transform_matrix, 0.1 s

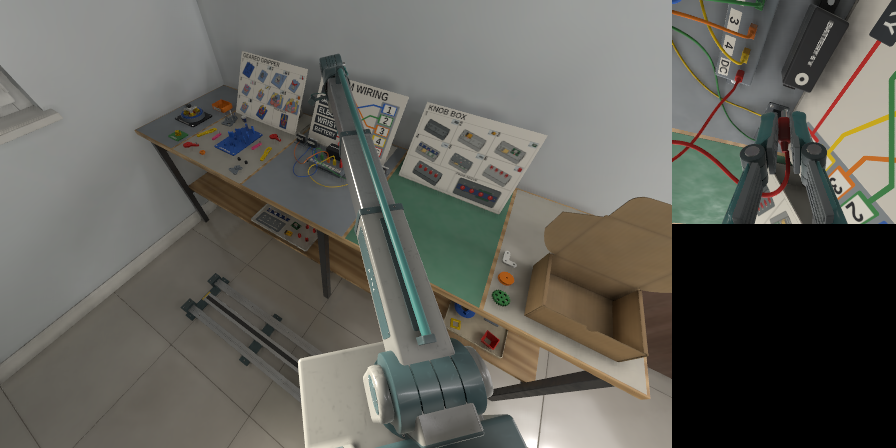R 942 -34 982, 1 -14 -99, 95 -31 5, 10. Base. Camera 28 156 1561, 60 -11 -79, -19 -98 0
matrix: 0.318 0.948 0.006 0.942 0.939 -0.314 -0.143 -0.034 -0.134 0.051 -0.990 0.982; gripper: 0.010
base: 0.000 0.000 0.000

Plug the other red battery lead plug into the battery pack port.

matrix: 0.268 0.962 -0.051 0.961 0.921 -0.271 -0.279 -0.049 -0.282 0.028 -0.959 0.958; gripper: 0.000
